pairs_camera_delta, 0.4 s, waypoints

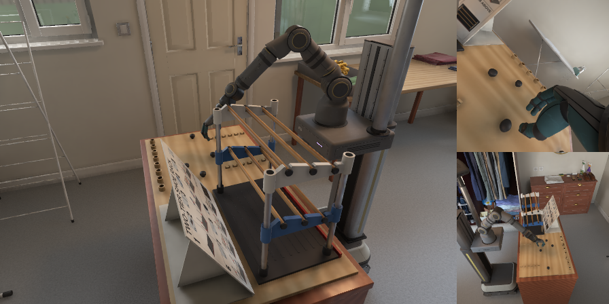R -70 -64 1261, 1 86 51, -95 16 -26, 24, tips 13 21 105, 20 57 106, 6 57 105. Base. Camera 704, -2 -86 -51

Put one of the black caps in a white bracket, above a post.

position x=+1 y=+20 z=+12 rotation rx=+0.2 ry=+0.4 rz=-0.4 grip=-1 thumb thumb_x=+0 thumb_y=+0 thumb_z=+0 index index_x=+0 index_y=-1 index_z=+0 middle middle_x=+0 middle_y=+0 middle_z=+0 | base forward=-1 left=+0 turn_left=+0.0
